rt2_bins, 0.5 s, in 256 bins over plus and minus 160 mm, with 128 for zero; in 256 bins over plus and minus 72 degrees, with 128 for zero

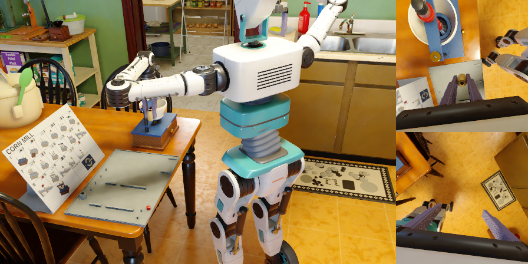R 364 -355 1215, 0 0 -100, 0 -100 0, 128. L 336 347 983, -2 1 -100, -71 -71 0, 26. Base. Camera -1070 916 1732, 76 -43 -49, -51 -86 -3

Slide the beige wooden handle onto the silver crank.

0 128 128 128 128 128 128 0 194 81 179 129 129 127 255 128 128 128
